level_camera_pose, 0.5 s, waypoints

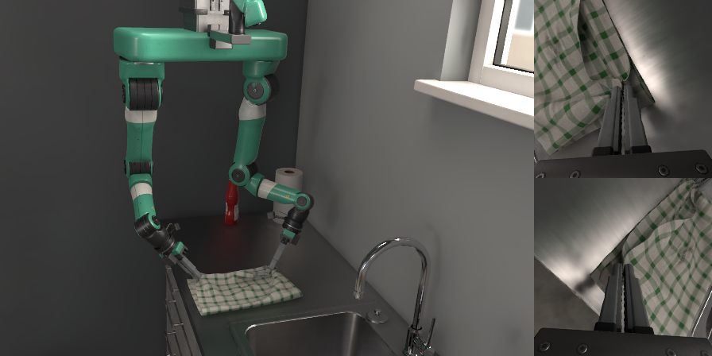R -180 899 1590, 61 77 18, 75 -49 -44, 3. L 69 896 1676, -39 89 -24, 5 28 96, 3. Base. Camera 927, 2 33 94, 100 -6 0
R455725648561577518575451456003 L517724669461589476505528596003 B500500500

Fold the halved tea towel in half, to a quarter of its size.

R455725647561577518575451456021 L517724669461589476505528596015
